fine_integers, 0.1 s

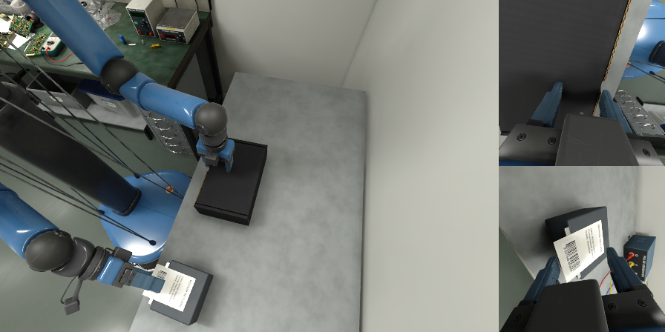R 502 -259 102, 72 1 -69, 69 1 72, 76. L 529 101 94, -8 -1 -100, -99 -8 8, 60. Base. Camera 758 -194 733, -19 44 -88, 94 33 -4
50190,-25930,10225,17400,17599,7462,7555,52881,10085,9418,22578,-20913,-825,5965,0,0,0

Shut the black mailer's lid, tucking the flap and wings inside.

50299,-25896,10096,17405,17603,7456,7555,53015,10118,9170,22426,-20771,-1116,5982,22,8,0
